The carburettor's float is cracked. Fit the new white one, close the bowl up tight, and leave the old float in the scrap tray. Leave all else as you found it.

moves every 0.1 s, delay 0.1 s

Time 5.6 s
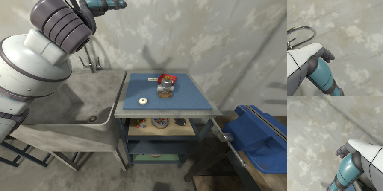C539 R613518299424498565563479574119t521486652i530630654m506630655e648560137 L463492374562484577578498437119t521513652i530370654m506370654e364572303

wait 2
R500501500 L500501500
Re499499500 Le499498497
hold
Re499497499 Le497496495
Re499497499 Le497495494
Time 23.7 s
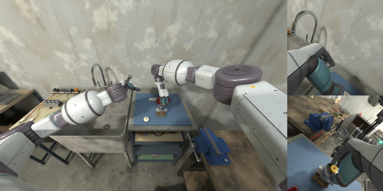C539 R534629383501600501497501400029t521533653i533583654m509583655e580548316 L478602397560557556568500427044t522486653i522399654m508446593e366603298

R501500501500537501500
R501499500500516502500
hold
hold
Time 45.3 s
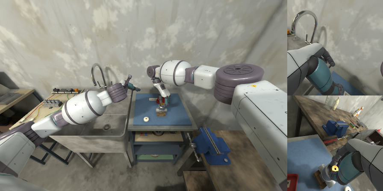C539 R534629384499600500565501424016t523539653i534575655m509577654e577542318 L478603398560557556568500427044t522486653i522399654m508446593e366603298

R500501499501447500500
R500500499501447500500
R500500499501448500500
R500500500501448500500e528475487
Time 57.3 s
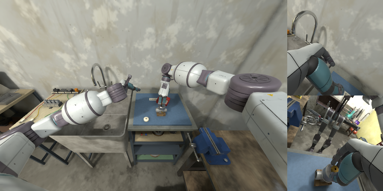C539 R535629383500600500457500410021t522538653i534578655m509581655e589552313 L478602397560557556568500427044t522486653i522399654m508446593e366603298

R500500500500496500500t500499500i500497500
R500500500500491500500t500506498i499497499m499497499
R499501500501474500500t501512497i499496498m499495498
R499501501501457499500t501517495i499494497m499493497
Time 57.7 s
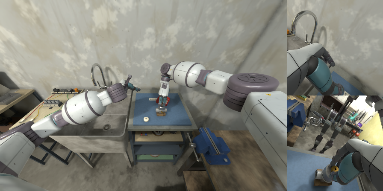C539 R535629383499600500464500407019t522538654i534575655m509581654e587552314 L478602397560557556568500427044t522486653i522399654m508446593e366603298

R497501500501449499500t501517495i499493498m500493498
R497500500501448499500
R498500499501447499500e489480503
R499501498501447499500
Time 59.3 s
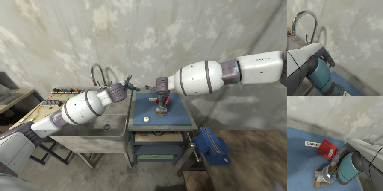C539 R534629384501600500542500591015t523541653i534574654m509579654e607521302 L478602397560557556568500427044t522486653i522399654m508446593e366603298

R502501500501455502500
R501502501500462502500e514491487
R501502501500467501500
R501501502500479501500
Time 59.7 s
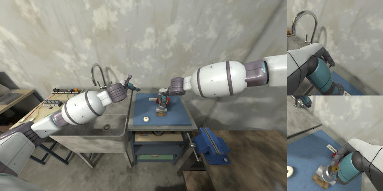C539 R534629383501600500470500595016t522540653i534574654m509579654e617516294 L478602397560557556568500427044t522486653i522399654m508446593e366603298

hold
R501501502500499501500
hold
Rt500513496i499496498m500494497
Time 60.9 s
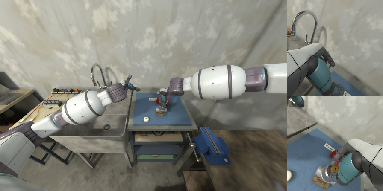C539 R534629383499600500509500600026t521535653i534579654m509584654e619528295 L478602397560557556568500427044t522486653i522399654m508446593e366603298

R498501500499551499500t500496499i500505500m500501500
R497501500499552499500i500501500m500499500
R498501500499552498500t500501500m500498500
R499501499499552498500e451504527
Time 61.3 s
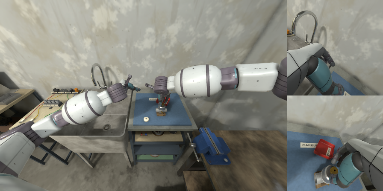C539 R534629383498600501576501565032t521531653i534583654m509584654e604533306 L478602397560557556569500427044t522486653i522399654m508446593e366603298

R499500500499552498500
R498499500499552498500
R499502499498552499500t500501500
R500501500498551499500e465512513
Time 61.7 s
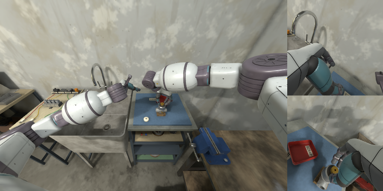C539 R534629384499600501600501492030t521533653i534583654m509583654e588539314 L478602397560557556569500427044t522486653i522399654m508446593e366603298

R500501500498551499500e466503511
R499499500499552500500e473506509
R499501499499552500500e480509506
R500500500498552500500e488509503
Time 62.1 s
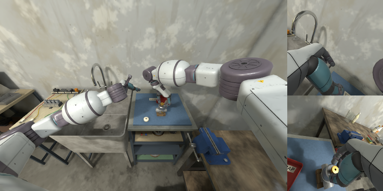C539 R535629383500600501572501431030t521533653i534583654m509583654e579541317 L478603397560557556569500427044t522486653i522399654m508446593e366603298

R501499501499552500500
R501501501499552501500
R501500501499552501500
R502500500499552501500e531507490
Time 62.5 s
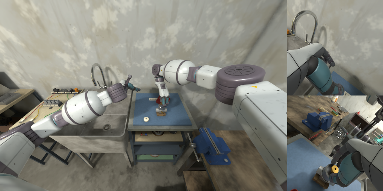C539 R535629383501600501493501400030t521533653i534583654m509583654e580548316 L478602397560557556568500427044t522486653i522399654m508446593e366603298

R501501499499543501500
R501498500500523501500
hold
hold
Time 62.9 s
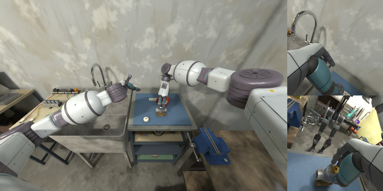C539 R535629383501600500455501411029t521533653i534583654m509583654e588548314 L478602397560557556568500427044t522486653i522399654m508446593e365603298

hold
R500500501500500501500
Rt500501500m500499500
R500500500500499500500t500505500i500496500m500495500
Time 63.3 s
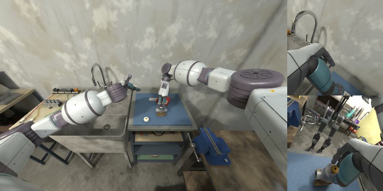C539 R535629383500600500455500411029t521533653i534583654m509583654e588548314 L478602397560557556568500427044t522486653i522399654m508446593e366603298

hold
R499500500500499500500t500504500i500496500m500495500
R500500500500499500500t500504500i500496500m500501500
R500500500500498500500t500504500i500496500
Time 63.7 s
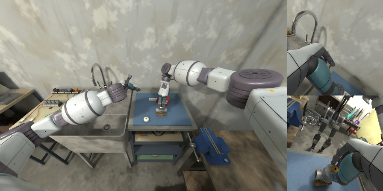C539 R535629383500600500457500410020t522538653i534578654m509579655e588548314 L478602397560557556568500427044t522486653i522399654m508446593e366603298

R500500501500498500500t500499500i500496500
R500500500500497500500t500503499i499499500m500497499
R500501500500492500500t500509498i499497499m500494499
R500501500501476500500t501510497m500494498
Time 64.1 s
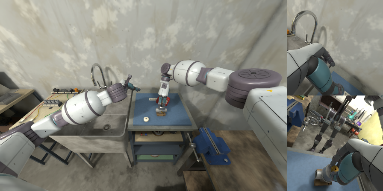C539 R535629383500600500463500407018t522539653i533577655m509579654e586548315 L478602397560557556568500427044t522486653i522399654m508446593e366603298

R499501501501459500500t501510497i499496498
R498501500500450499500t501511497i499495499m500495498
R497501500500447499500t500513496i499494498m500494498
R498500500501447499500t500514496m500493498e487479503
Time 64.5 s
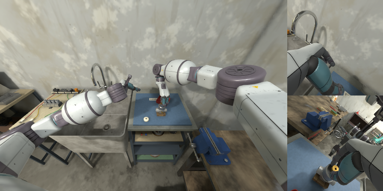C539 R535629383499600500521500402017t522540653i533576654m509579654e578547317 L478602397560557556568500427044t522486653i522399654m508446593e366603298

R500501499501447499500t500515496i499494498
R500501499501447499500
R500501499501448499500m499493497
R499501499501448500500
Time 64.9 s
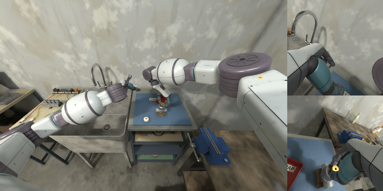C539 R534629384500600500585500447016t522540653i533576654m509578654e576538318 L478602397560557556568500427044t522486653i522399654m508446593e366603298

R500501499501447500500e521471490
R501501499501447500500
R501500499501448500500e539490484
R501501500501448501500
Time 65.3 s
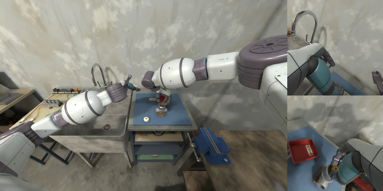C539 R534629384501600500595499532016t522541653i533576654m508578654e589526312 L478602397560557556568499427044t522486653i522399654m508446593e366603298

R502501500501447501500
R502500500501447501500
R501501500501448502500
R501501500501448502500e543495472
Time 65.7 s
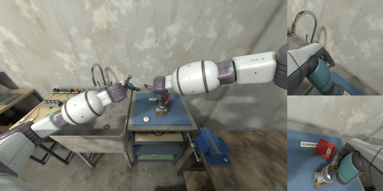C539 R534629384501600500553500585016t522541653i533576654m508578654e603523305 L478602397560557556568500427044t522486653i522399654m508446593e366603298

R502500500501448502500
R502501500501454501500e527494479
R501501501501461502500
R500500501500466502500
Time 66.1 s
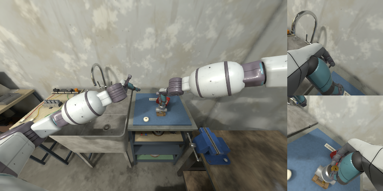C539 R534629383502600500484500599016t522541653i533576654m508578654e616520295 L478602397560557556568500427044t522486653i522399654m508446593e365603298

R501499501500478502500
R501497501e503499497
R501495501500499501500t499514495e507506496
R501493501e507506496
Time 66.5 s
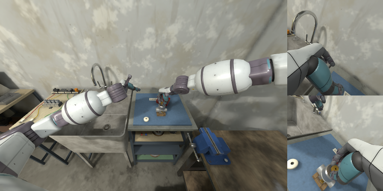C539 R534628383500600500458500591016t522541653i533576654m508578654e619517292 L478602397560557556568500427044t522486653i522399654m508446593e366603298

R501492500e506504496
R500490500t500513496m500493498e506503496
R499492500t500509498i500497499m500495499e507506496
R499495499e506508497
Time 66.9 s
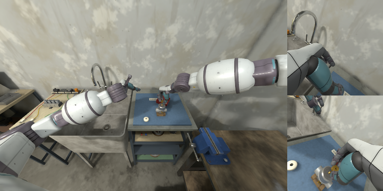C539 R534624383500600500459500591016t521541652i534576654m508579655e622520291 L478603397560557556568499427044t522486653i522399654m508446593e366603298

R500496500m500494498e504505498
R500497500e501501499
hold
hold
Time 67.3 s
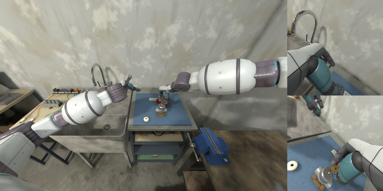C539 R534623384500600501459499591017t521541653i534576654m508580655e623521290 L478602398560557556568500427044t522486653i522399654m508446593e366603298

hold
hold
hold
R509500498 L508503496500501500500
R519501496 L516506492500502501500
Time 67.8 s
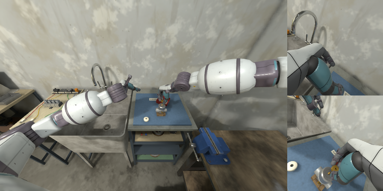C539 R534623384500600500459500591017t521541653i534576654m508580655e623521290 L478603398560557556568500427044t522486653i522399654m508446593e366603298

R529501494 L525509488499504501500
R536501492 L532511485499505501500e515511508
R542501490e523497476 L537513482499506502500e519512509
R545502489e523497474 L539514481499506502500e523514509
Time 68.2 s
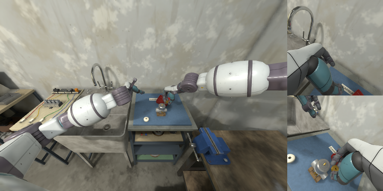C539 R548624380500600501459500591017t521541653i534576654m508580655e633521280 L490607391562559551564500423044t522486653i522398654m508446593e373608301

R546500490i499496499m500493497e523498472 L540513480499506502500e525514508
R546503489e522502472 L541516480498507502500e526515508
R543502490e522507472 L541515480498507502500e526515508
R539502491t501509497m500494498e523517472 L540516481499506502500e526515507
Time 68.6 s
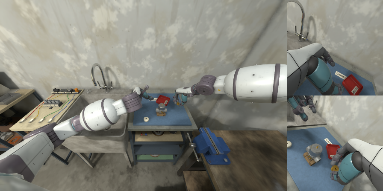C539 R565624376500600501459499591017t521540653i534576654m509579654e640521271 L506613384565561545557500418044t522486653i522398654m508446593e382613304

R532502492e519516476 L535520486499505501500e524514504
R524500495e511507483 L529524493499504501500e520513501
R512499498 L519523498e513511498
L509518502e507508497
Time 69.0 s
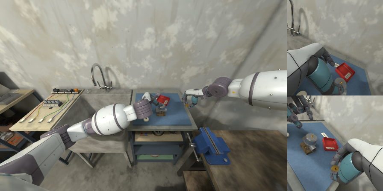C539 R580625373500600501459499591017t521540653i534576654m509579654e648526260 L522623377566564539550500413044t522486653i522398654m508446593e393621306

R499501500 L503512503
L501505502
L501502500
hold
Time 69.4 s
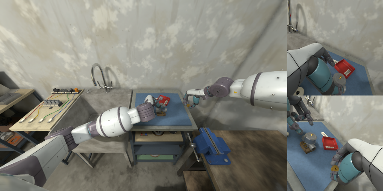C539 R581625372500600500459500591017t521540653i534576654m509579654e649526260 L524627378567564538550500413044t522486653i522398654m508446593e395622305

hold
hold
hold
L502507502
L506515504
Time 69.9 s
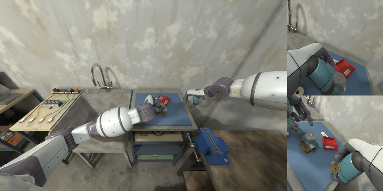C539 R581625372500600500459500591017t521540653i534576654m509579654e648526260 L525627378567564538550500413044t522486653i522398654m508446593e395622305

L511520506
L513520508e511506500
L511517507e509504501
L508511505
